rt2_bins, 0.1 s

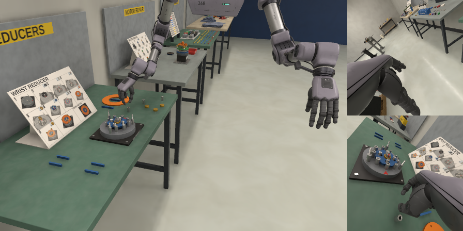R 246 -433 86, 0 0 -100, 83 -56 0, 11, tips 15 28 124, 22 65 125, 5 44 74, -11 40 66, -27 37 59. L 593 425 300, 0 0 -100, -100 0 0, 96, tips 15 12 123, 26 -105 124, 5 -106 125, -16 -106 122, -40 -102 103. Base. Camera 1467 150 692, -86 -21 -46, -25 97 3

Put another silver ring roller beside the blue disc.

0 118 124 124 128 129 117 224 128 128 128 128 128 128 128 128 128 128 128 128 128 128 128 128 128 128 128 128 128 0 128 128 128 128 128 128 128 128 128 128 128 128 128 128 128 128 128 128
